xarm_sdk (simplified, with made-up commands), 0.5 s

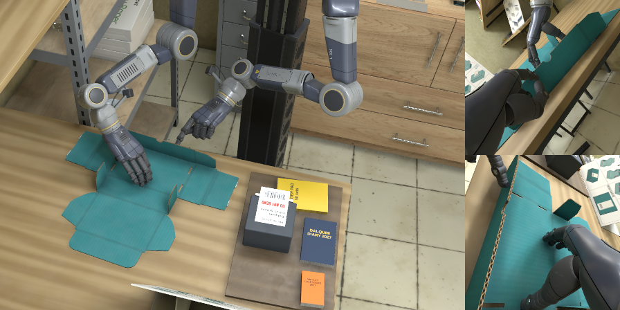R 497 -157 865, 3 3 -100, 20 98 3, 96, tips 15 -12 122, 21 105 124, 5 106 125, -12 107 121, -28 104 102. L 327 -49 879, 35 -9 -93, -89 28 -36, 0, tips 33 -78 94, 22 -118 118, 5 -40 64, -10 -37 59, -22 -37 55. Base. Camera 1413 523 2174, -62 -26 -74, -45 89 6
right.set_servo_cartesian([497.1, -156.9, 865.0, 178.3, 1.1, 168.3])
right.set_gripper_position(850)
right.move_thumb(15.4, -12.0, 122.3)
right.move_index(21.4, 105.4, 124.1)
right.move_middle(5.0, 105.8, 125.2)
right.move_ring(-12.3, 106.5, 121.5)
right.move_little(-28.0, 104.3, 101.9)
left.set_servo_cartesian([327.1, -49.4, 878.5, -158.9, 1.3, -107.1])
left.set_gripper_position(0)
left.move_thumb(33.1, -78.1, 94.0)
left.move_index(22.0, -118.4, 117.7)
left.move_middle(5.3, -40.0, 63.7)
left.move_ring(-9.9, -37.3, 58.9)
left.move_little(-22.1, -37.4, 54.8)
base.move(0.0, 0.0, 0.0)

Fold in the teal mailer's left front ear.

right.set_servo_cartesian([491.9, -158.2, 851.5, 179.7, 0.1, 169.0])
right.set_gripper_position(777)
right.move_thumb(13.2, -7.4, 123.4)
right.move_index(21.4, 105.4, 124.3)
right.move_middle(5.3, 95.8, 127.3)
right.move_ring(-12.3, 106.7, 121.4)
right.move_little(-27.9, 104.4, 101.8)
left.set_servo_cartesian([293.2, -40.5, 895.8, -154.6, 3.0, -106.5])
left.move_thumb(32.9, -78.5, 94.5)
left.move_index(28.2, -110.0, 121.5)
left.move_middle(5.3, -40.0, 63.6)
left.move_ring(-10.0, -37.3, 58.5)
left.move_little(-22.0, -37.1, 54.9)
base.move(-0.1, -0.1, 0.0)
